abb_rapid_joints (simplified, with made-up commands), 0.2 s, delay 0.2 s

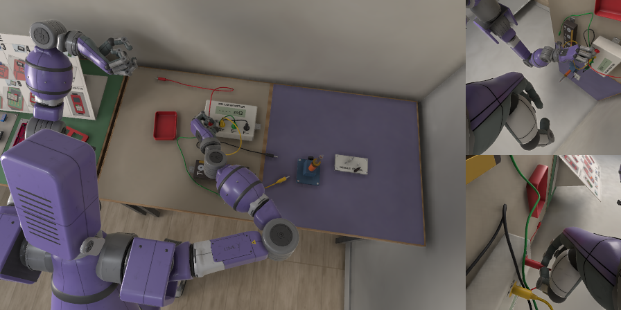R joints 123 76 -99 127 11 -30 3, 591 -232 83, 89 -26 -38, 29 96 1, 0, tips 17 39 105, 20 55 108, 6 44 69, -10 40 61. L joints 117 8 -17 60 104 -92 -147, 626 -32 351, 48 -88 0, 84 46 29, 10, tips 18 -29 107, 18 -65 108, 7 -43 74, -10 -40 66. Torso joints 262. Base. Camera 121 -371 1068, 33 4 -94, 14 -99 1
T_ROB_R: MoveAbsJ [123.4,76.1,-99.3,127.4,10.7,-29.6,2.6], v10, fine, tool0;
T_ROB_R: g_MoveTo 0.0;
T_ROB_R: Set_thumb [17.5,39.3,105.2];
T_ROB_R: Set_index [20.3,54.8,107.9];
T_ROB_R: Set_middle [6.2,43.8,68.8];
T_ROB_R: Set_ring [-9.7,40.1,60.9];
T_ROB_L: MoveAbsJ [116.6,8.1,-17.0,60.3,104.1,-91.8,-146.6], v10, fine, tool0;
T_ROB_L: g_MoveTo 10.4;
T_ROB_L: Set_thumb [17.8,-28.6,106.6];
T_ROB_L: Set_index [17.5,-64.8,107.6];
T_ROB_L: Set_middle [6.6,-43.3,74.0];
T_ROB_L: Set_ring [-10.3,-39.9,65.8];
Set_torso [261.6];
Set_base [0.0,0.0,0.0];

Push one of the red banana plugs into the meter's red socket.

T_ROB_R: MoveAbsJ [120.2,75.9,-98.9,126.5,6.5,-28.9,5.5], v80, fine, tool0;
T_ROB_R: g_MoveTo 0.5;
T_ROB_R: Set_thumb [19.4,49.8,98.8];
T_ROB_R: Set_index [21.2,43.1,101.0];
T_ROB_R: Set_middle [6.3,43.9,64.4];
T_ROB_R: Set_ring [-9.7,41.1,57.4];
T_ROB_L: MoveAbsJ [116.8,8.0,-17.1,59.6,104.1,-91.8,-147.0], v20, fine, tool0;
T_ROB_L: Set_thumb [17.8,-27.9,106.7];
T_ROB_L: Set_index [17.2,-65.0,107.9];
T_ROB_L: Set_middle [6.5,-43.4,74.0];
T_ROB_L: Set_ring [-10.3,-39.9,65.9];
Set_base [-0.1,-0.1,0.0];
